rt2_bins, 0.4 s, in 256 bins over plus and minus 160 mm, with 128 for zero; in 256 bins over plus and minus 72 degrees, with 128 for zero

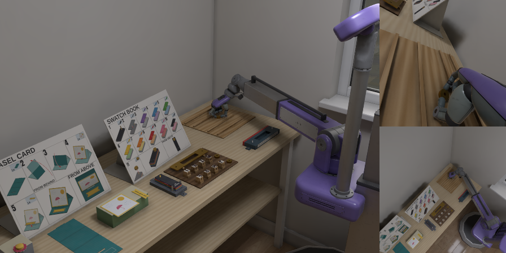R 786 -228 2, 0 1 -100, 66 75 1, 3, tips 18 32 103, 18 67 104, 7 33 73, -8 29 67, -17 31 59. Base. Camera -493 1775 1135, 53 -72 -45, -81 -59 0

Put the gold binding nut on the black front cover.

0 128 128 148 128 128 128 255 128 129 128 128 128 129 128 128 128 128 128 127 128 128 128 128 128 128
